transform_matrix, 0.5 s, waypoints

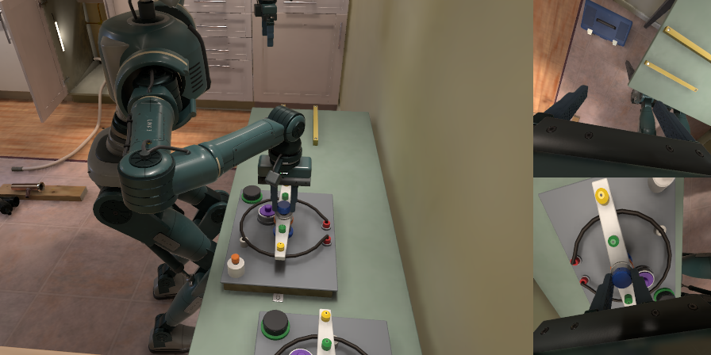R 304 -375 123, 0 0 -100, -97 23 0, 29. L 386 402 250, 0 0 -100, 0 -100 0, 110. Base. Camera 155 -1099 741, 12 80 -59, 99 -15 0
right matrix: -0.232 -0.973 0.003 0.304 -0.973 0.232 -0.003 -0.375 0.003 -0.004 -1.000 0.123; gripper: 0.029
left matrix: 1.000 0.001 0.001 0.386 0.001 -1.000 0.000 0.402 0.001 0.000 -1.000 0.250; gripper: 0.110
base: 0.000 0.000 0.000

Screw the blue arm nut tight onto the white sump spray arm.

right matrix: -0.963 -0.268 -0.001 0.304 -0.268 0.963 -0.005 -0.375 0.003 -0.005 -1.000 0.120; gripper: 0.024
left matrix: 1.000 0.001 0.000 0.387 0.001 -1.000 0.000 0.402 0.000 0.000 -1.000 0.250
